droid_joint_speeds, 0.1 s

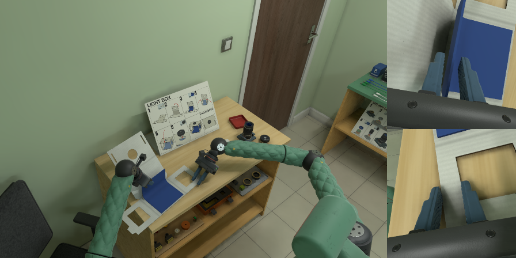R joints 73 40 -73 102 -65 64 -51, 749 -7 15, -18 74 -65, 97 24 0, 27. L joints 67 50 -51 102 -84 83 -28, 810 227 92, 14 -55 -83, -97 -26 1, 20. Torso joints 453. Base. Camera -107 644 1285, 62 -44 -65, -55 -84 5

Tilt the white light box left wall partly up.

[0.00, 0.00, 0.00, 0.00, 0.00, 0.00, 0.00, 0.82, -0.04, 0.22, 0.20, 0.12, 0.24, -0.02, -0.05, 0.77, -0.002, 0.000, 0.000, 0.00]
